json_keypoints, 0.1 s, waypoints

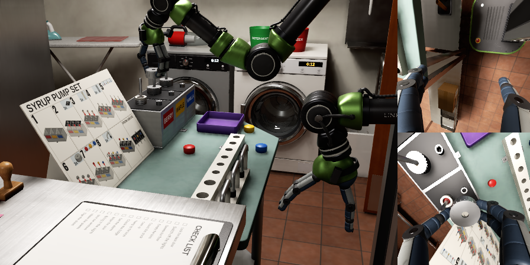R 653 -218 1051, -1 0 -100, -89 46 1, 43, tips 0 -29 144, 12 30 146, -12 31 146. L 130 219 846, 25 0 -97, -97 3 -25, 126, tips 0 75 145, 12 -74 147, -12 -74 147. Base. Camera 181 1076 1340, 23 -91 -34, -97 -24 -1
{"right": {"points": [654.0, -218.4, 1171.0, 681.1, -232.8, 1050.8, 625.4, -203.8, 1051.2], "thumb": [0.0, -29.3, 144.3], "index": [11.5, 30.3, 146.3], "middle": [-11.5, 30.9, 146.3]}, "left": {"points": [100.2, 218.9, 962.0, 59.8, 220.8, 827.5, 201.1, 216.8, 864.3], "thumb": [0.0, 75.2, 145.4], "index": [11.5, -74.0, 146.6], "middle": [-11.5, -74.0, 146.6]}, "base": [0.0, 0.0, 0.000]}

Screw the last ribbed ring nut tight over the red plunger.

{"right": {"points": [707.6, -233.7, 1180.7, 730.0, -240.5, 1060.6, 685.2, -225.9, 1060.7], "thumb": [0.0, -9.2, 138.3], "index": [11.5, 11.5, 141.3], "middle": [-11.5, 12.1, 141.2]}, "left": {"points": [99.2, 219.0, 962.1, 58.8, 220.8, 827.6, 200.2, 216.8, 864.4], "index": [11.5, -74.1, 146.5], "middle": [-11.5, -74.1, 146.5]}, "base": [0.0, 0.6, 0.000]}
